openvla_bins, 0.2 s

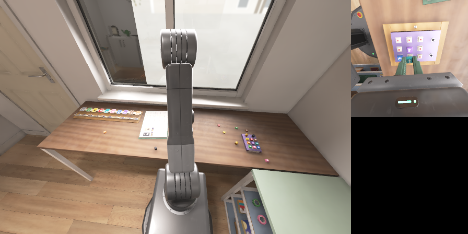R 65 158 806, 0 72 70, 5 -70 72, 17. Base. Camera 739, 0 -72 -70

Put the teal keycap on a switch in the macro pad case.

132 131 132 128 133 132 0 128 128 128
